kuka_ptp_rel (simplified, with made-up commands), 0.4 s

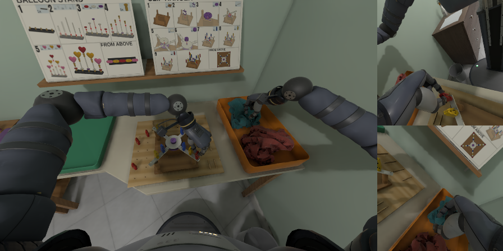R joints 66 64 -62 107 68 -64 23, 564 -287 221, 0 0 -100, 95 32 0, 8, tips 15 31 125, 16 63 126, 6 44 74, -10 40 66, -21 39 60. L joints 88 23 -100 101 118 -56 -58, 389 -39 167, 0 -1 -100, 57 82 -1, 0, tips 15 -35 124, 16 -56 125, 7 -45 63, -10 -43 56, -22 -42 51. Torso joints 707. Base. Head 0 49. Camera 128 0 635, 66 0 -75, 0 -100 0

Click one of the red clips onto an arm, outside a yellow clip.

R: PTP_REL {A1 0.00, A2 -0.07, A3 -0.01, A4 -0.13, A5 0.02, A6 0.01, A7 -0.07}
R: GRIP(7.4)
L: PTP_REL {A1 -1.03, A2 -0.20, A3 -0.33, A4 -0.57, A5 -0.71, A6 0.37, A7 -0.52}
L: GRIP(0.6)
